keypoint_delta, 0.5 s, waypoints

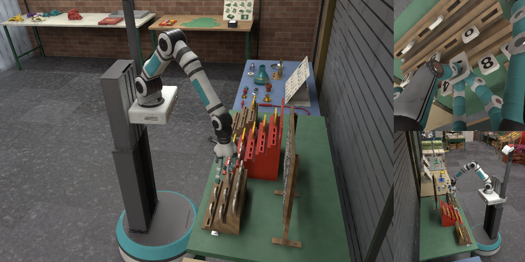R 101 942 1158, 10 99 -3, 97 -11 -23, 5, tips 0 -10 146, 97 -32 141, 6 9 146, -6 9 146, -100 -33 140. Base. Camera 1144, -2 54 84, 100 5 0

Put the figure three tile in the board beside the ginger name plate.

R550452592503499500494500502t500514491i497501502m493490492r507490493l500500500 B500500500
